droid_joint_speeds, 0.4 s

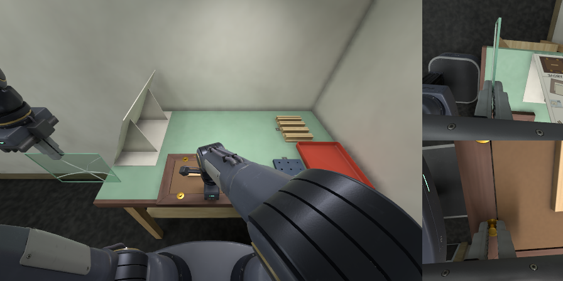R joints -85 40 -55 116 19 53 -70, 313 -1 894, -1 0 -100, 100 0 -1, 11. L joints -80 11 -114 80 -6 93 55, 328 435 1111, 0 0 -100, 100 0 0, 2. Torso joints 436. Base. Head 0 46. Camera 52 2 1451, 70 0 -72, 0 -100 0

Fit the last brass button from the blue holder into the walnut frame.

[0.00, 0.00, 0.00, 0.00, 0.00, 0.00, 0.00, 0.76, 0.00, 0.00, 0.00, 0.00, 0.00, 0.00, 0.00, 1.00, 0.000, 0.000, 0.000, 0.000, 0.00, 0.00]
